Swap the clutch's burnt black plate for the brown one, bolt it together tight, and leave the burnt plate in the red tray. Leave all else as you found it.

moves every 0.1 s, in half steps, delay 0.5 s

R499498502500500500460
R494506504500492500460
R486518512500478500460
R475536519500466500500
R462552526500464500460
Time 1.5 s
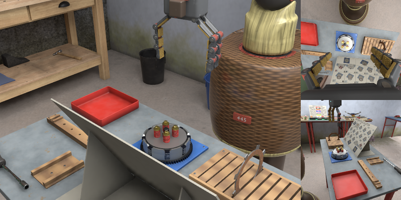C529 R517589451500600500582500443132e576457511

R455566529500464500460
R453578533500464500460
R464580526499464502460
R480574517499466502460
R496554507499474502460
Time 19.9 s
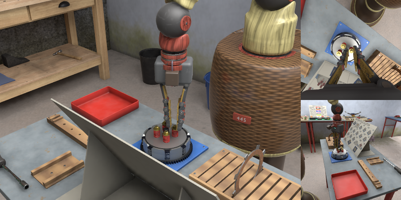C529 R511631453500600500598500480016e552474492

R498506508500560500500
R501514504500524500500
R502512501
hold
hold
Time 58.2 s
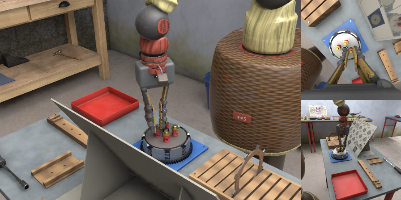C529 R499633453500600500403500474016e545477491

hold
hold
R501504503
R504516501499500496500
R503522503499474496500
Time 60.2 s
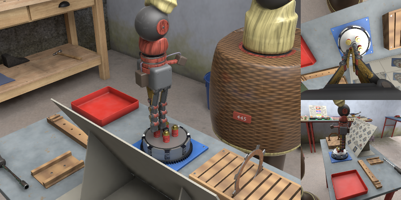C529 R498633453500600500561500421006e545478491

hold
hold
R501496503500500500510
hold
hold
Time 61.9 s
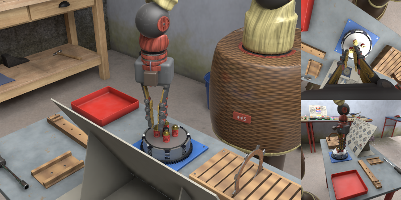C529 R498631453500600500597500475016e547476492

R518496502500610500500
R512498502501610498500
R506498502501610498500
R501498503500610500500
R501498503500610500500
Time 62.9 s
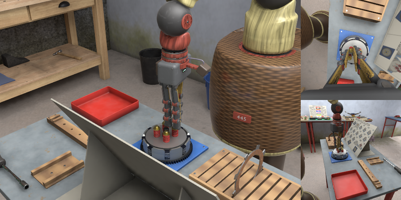C529 R511631453500600500440500420016e553473492

R501510503500544500500
R501514503
R500506500
hold
hold
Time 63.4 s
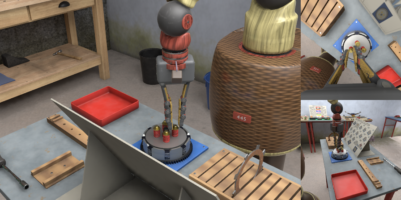C529 R511631453500600500400500507016e554473492

hold
R499500502500500500484
hold
hold
hold
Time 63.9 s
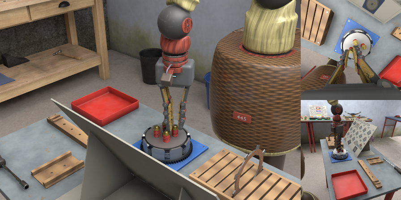C529 R511633453500600500403500526016e552475491

hold
hold
R502498501
hold
hold
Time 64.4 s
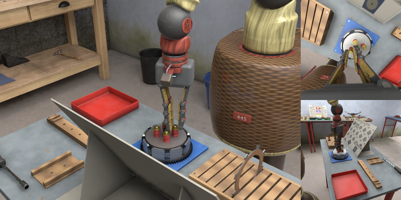C529 R511633453500600500404500526016e552475491

hold
R501498503500472500500
R501498503500426500500
R501498503500392500500
R501498504500380500500
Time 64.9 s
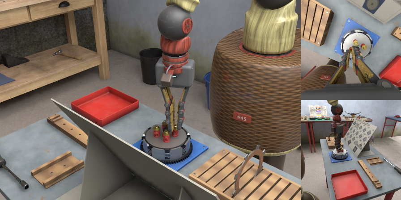C529 R511633453500600500404500526007e552475491

R499498504498378499500
R499498504498378499500
R499498504500378500500
R499498502500378500500
R499498502500378500500
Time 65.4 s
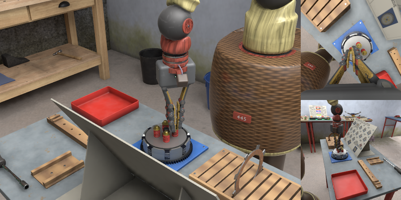C529 R512633453500600500404500472006e552475491

R499498502500378500500
R499498502500378500500
R499498502500378500500
R499498502500378500500
R499498502500378500500
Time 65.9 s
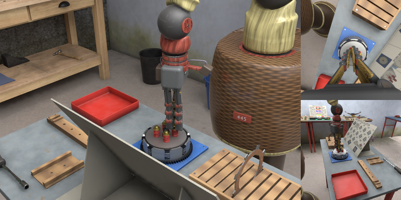C529 R511633453500600500481500402006e552475491

R500496500501378498500
R500496500501378498500
R500498500500378500500
R502498501500378500500
R502498501500378500500
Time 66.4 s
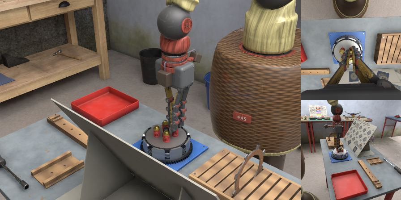C529 R511633453500600500578500438006e552475491

R502496501500378500500
R502496501498378499500
R502496501498378499500
R501496503500378500500
R501498503500378500500
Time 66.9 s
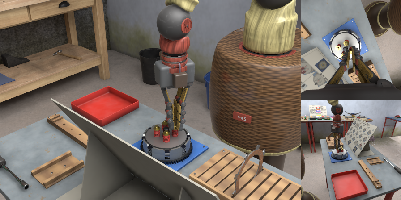C529 R511633453500600500591500541006e552475491

R501498503500404500500
R501498503500450500500
hold
hold
hold
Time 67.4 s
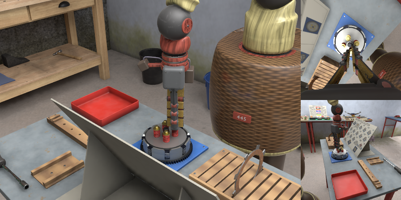C529 R511633453500600500505500600006e552475491

R501498503500500500510
hold
hold
hold
hold
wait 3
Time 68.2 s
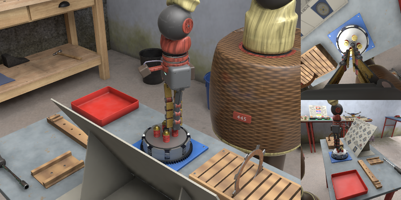C529 R511633453499600500473500596006e553475491

R499494502
R499486502
R496482505500526500500
R492488512500572500500
R486494518500606500500
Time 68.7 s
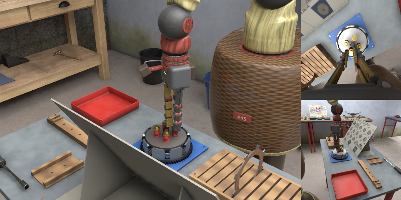C529 R511633453499600500473500596016e553475491

R480498523500618500500
R477498524500620500500
R482498522500620500500
R486496517502620501500
R492496512502618501500
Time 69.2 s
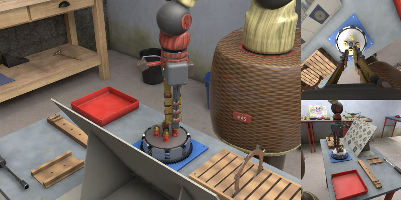C529 R510630454500600500495500600016e553474493

R496498507501618503500
R499498504499620502500
R501496503500620500500
R501496503500620500500
R502498501502620501500
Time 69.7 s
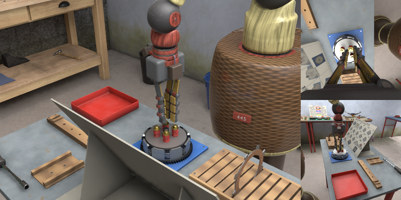C529 R505631459500600500585500552016e551474495

R502498501500620500500
R502496501500620500500
R503496503500620500500
R503498503500620500500
R501498503500620500500
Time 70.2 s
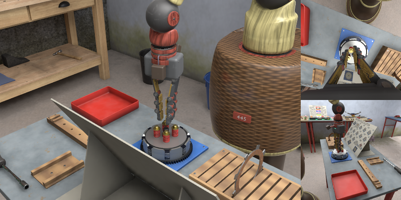C529 R505630460500600500587500451016e550474496

R502496501502620501500
R502496501502618501500
R502498501499618502500
R502498501499620502500
R502502501500594500500
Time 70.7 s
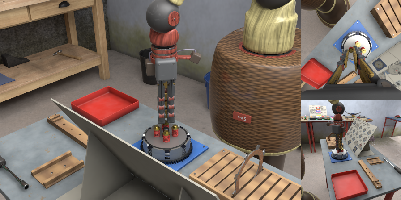C529 R505631460500600500498500400016e551474495

R502512501500548500500
R501514503500514500500
hold
hold
R501500503500500500484
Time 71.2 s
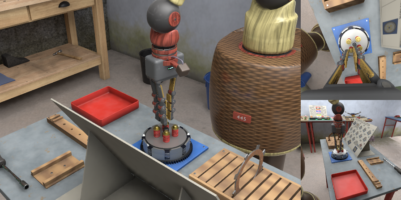C529 R505631459500600500411500454016e551474495

hold
hold
hold
hold
hold
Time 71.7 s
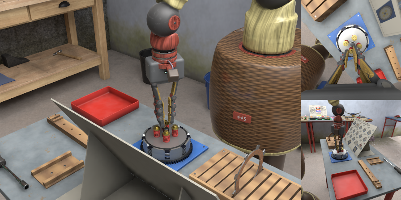C529 R505633459500600500403500474016e549475494

hold
hold
R499498502500490500500
R501498503500450500500
R501498503500404500500
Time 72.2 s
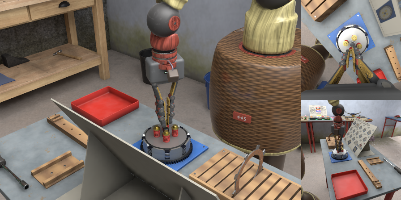C529 R505633459500600500403500475008e549475494

R501498503500380500500
R499498502498376499500
R499498502498376499500
R499498502500376500500
R499498502500376500500
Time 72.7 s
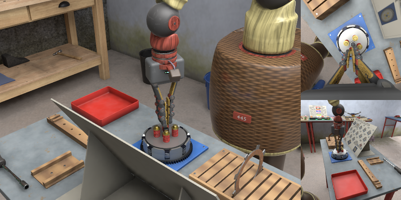C529 R505633460500600500408500462006e549475494

R499498502500376500500
R499498502500376500500
R500498500500376500500
R500498500501376498500
R500498500501376498500
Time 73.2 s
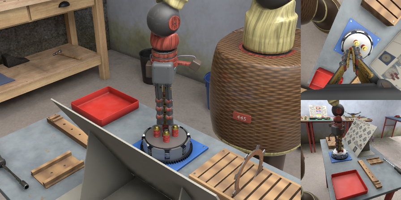C529 R505633460500600500491500400006e549475494

R500498500500376500500
R502498501498376499500
R502498501498376499500
R502498501500376500500
R502498501500376500500
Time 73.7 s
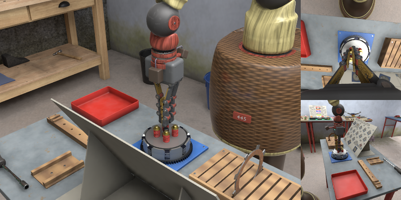C529 R505633460500600500585500448006e549475494

R502498501500376500500
R502498501498376499500
R502498501500384500500
R502498501500426500500
hold
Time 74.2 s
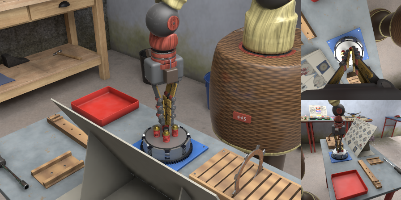C529 R505633459500600500584500553006e549475494

hold
hold
R501498503500500500510
hold
hold
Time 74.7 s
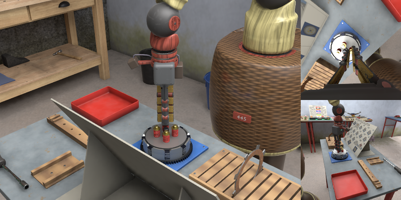C529 R505633459500600500503500600006e549475494

hold
hold
hold
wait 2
R501494503
R501486503
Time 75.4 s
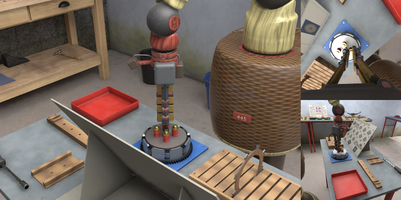C529 R505633459500600500501500600014e549475494

R499482496500524500500
R499486483500568500500
R502494469500600500500
R502498461500612500500
R500498460499614502500
R499498464499616502500
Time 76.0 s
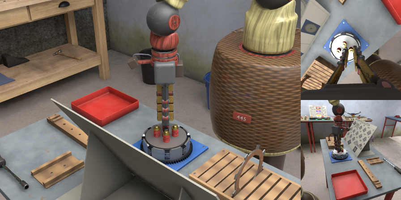C529 R505632459500600500501500600016e550475495

R502498475500616500500
R501496484500616500500
R501496492500614500500
R502498501500614500500
R501498503499614502500
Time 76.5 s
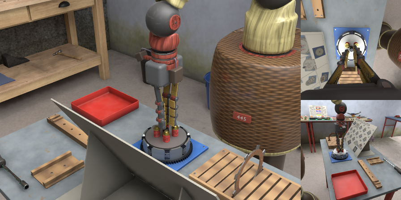C529 R505630451500600500574500568016e550475491

R501496503499616502500
R501496503500616500500
R501498503500614500500
R501498503500614500500
R501496503500614500500
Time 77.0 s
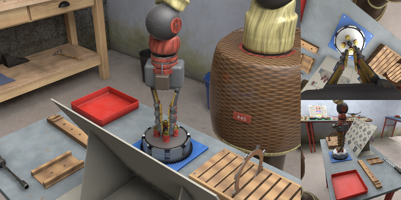C529 R505631447500600500596500471016e550476489

R501496503500614500500
R502496501500614500500
R502498501500616500500
R502498501499616502500
R501498503501614503500
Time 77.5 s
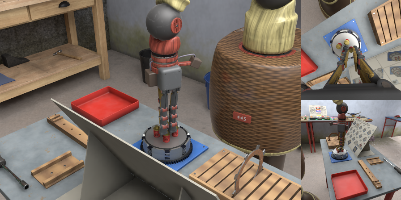C529 R505631447500600500525500403016e550476489

R502496501500614500500
R502496501500614500500
R501496503500614500500
R501502503500590500500
R501512503500546500500
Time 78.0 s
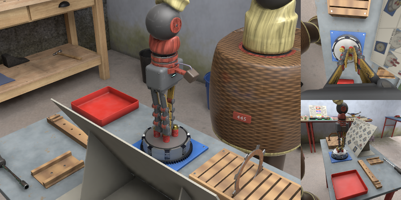C529 R505631447500600500429500429016e550476489

R502516501500514500500
hold
hold
hold
hold
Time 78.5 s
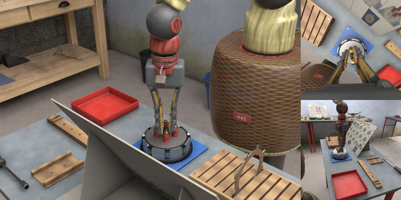C529 R505631447500600500402500518016e550476489

R499500502500498500484
hold
hold
hold
hold
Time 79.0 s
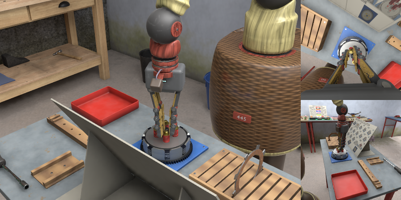C529 R505633447500600500403500524016e549478488

R501498503
hold
hold
R501500503
R501504503502500501500
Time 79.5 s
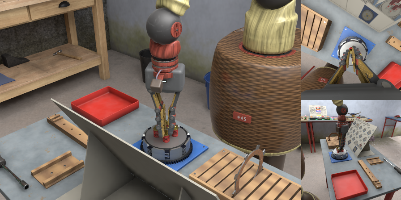C529 R505633447500600500403500523008e549478488

R501512503504474501500
R501518504504426499500
R500520506503388497500
R500522506501376496500
R500516506499376496500
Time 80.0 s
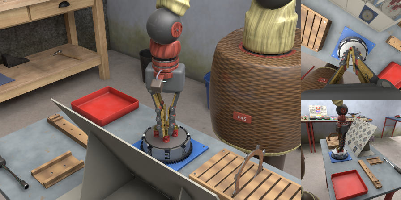C529 R505633447500600500403500524007e549478488

R500504506497380497500
R500498506496382499500
R501496504496380499500
R499496504498376499500
R499496502500374500500
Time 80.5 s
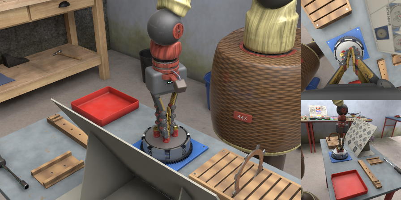C529 R505633447500600502414501450006e548478486

R499496502500376500500
R499496502500376500500
R499496502500376500500
R499496502500376500500
R500496500500376500500
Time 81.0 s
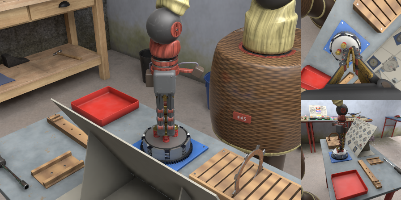C529 R505633447500600500504500400006e549477488

R500496500500376500500
R500496500500376500500
R502496501500376500500
R502496501500376500500
R502496501500376500500
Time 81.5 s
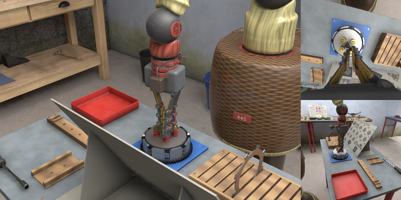C529 R505633447500600500591500459006e549477488

R502496501500376500500
R502496501500376500500
R501496503500376500500
R501496503500376500500
R501496503500394500500
